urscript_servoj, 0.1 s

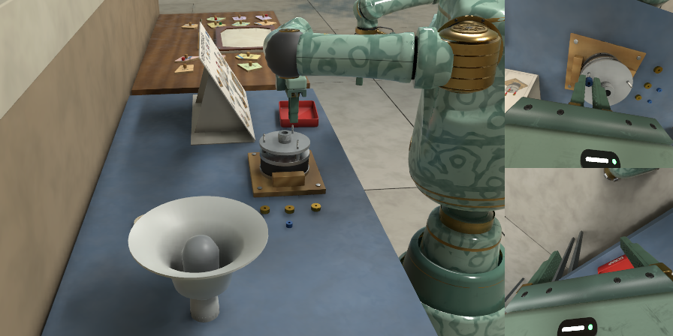R joints 39 91 -44 121 112 -93 59, 353 -434 136, 0 0 -100, 0 100 0, 110. L joints 96 9 -98 89 118 -98 137, 456 -18 146, 0 0 -100, -43 90 0, 14. Torso joints 311. Base. Camera 86 1215 688, 32 -82 -47, -93 -36 -1
servoj([0.6785, 1.5841, -0.7724, 2.1085, 1.9497, -1.6296, 1.0238]) # right
rq_move(0) # right
servoj([1.6802, 0.1515, -1.7067, 1.5620, 2.0655, -1.7127, 2.3824]) # left
rq_move(223) # left
set_torso([0.311])
set_base([0.000, 0.000, 0.0000])

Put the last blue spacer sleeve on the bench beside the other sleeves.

servoj([0.6781, 1.5812, -0.7728, 2.1102, 1.9470, -1.6318, 1.0287]) # right
servoj([1.7237, 0.2555, -1.6821, 1.7091, 2.1126, -1.7559, 2.4399]) # left
rq_move(255) # left
set_torso([0.312])
set_base([0.000, 0.000, 0.0001])
